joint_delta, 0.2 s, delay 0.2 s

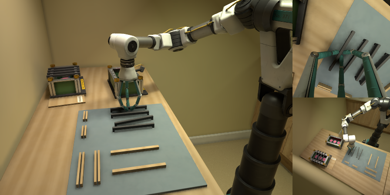R joints 42 55 -40 95 -116 98 121, 504 -320 27, 0 0 -100, 8 100 0, 12, tips 0 -16 200, 11 6 199, -7 5 200. Torso joints 419. Base. Camera 683 558 521, -26 -86 -44, -96 28 1

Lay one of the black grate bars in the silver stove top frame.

R509504504509508514504507t500527488i470482485m529482484 B500500500
